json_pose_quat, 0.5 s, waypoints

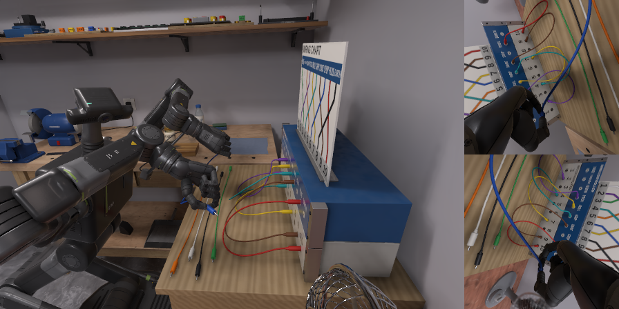R 507 -229 161, 46 -69 -56, 70 67 -24, 0, tips 17 36 106, 24 57 108, 6 45 63, -10 44 55, -22 42 51. L 507 129 159, 44 70 -57, -72 65 25, 1, tips 18 -35 107, 18 -57 109, 7 -45 63, -10 -43 56, -22 -42 50. Base. Camera 612 -694 513, -9 91 -41, 100 8 -4
{"right": {"position": [0.507, -0.229, 0.161], "rotation": [0.374, 0.297, 0.833, -0.279], "gripper": 0.000, "thumb": [0.017, 0.036, 0.106], "index": [0.024, 0.057, 0.108], "middle": [0.006, 0.045, 0.063], "ring": [-0.010, 0.044, 0.055], "little": [-0.022, 0.042, 0.051]}, "left": {"position": [0.507, 0.129, 0.159], "rotation": [0.368, -0.306, 0.830, 0.286], "gripper": 0.001, "thumb": [0.018, -0.035, 0.107], "index": [0.018, -0.057, 0.109], "middle": [0.007, -0.045, 0.063], "ring": [-0.010, -0.043, 0.056], "little": [-0.022, -0.042, 0.050]}, "base": [0.000, 0.000, 0.000]}

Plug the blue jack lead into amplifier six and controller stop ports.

{"right": {"position": [0.546, -0.209, 0.173], "rotation": [0.400, 0.176, 0.866, -0.243], "thumb": [0.019, 0.045, 0.101], "index": [0.020, 0.048, 0.102], "middle": [0.006, 0.046, 0.062], "ring": [-0.010, 0.043, 0.056]}, "left": {"position": [0.552, 0.067, 0.154], "rotation": [0.408, -0.133, 0.875, 0.224], "gripper": 0.000, "thumb": [0.020, -0.052, 0.097], "index": [0.022, -0.042, 0.098], "ring": [-0.010, -0.043, 0.055], "little": [-0.021, -0.042, 0.050]}}
